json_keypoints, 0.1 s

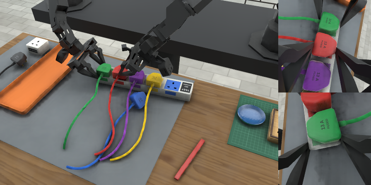R 406 -90 791, -8 60 -80, 99 13 0, 60. L 399 7 828, 7 -61 -79, -99 -13 1, 46. Camera 997 360 1384, -64 -32 -70, -43 90 -2
{"right": {"points": [415.3, -162.0, 887.0, 366.5, -95.4, 791.3, 445.5, -85.4, 791.1]}, "left": {"points": [390.2, 80.3, 922.3, 366.0, 3.0, 827.7, 431.7, 11.3, 827.3]}}

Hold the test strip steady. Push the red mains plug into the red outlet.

{"right": {"points": [415.2, -162.1, 887.0, 371.5, -94.8, 791.3, 440.4, -86.1, 791.1]}, "left": {"points": [390.3, 80.1, 915.9, 370.9, 3.9, 820.9, 426.7, 10.7, 820.8]}}
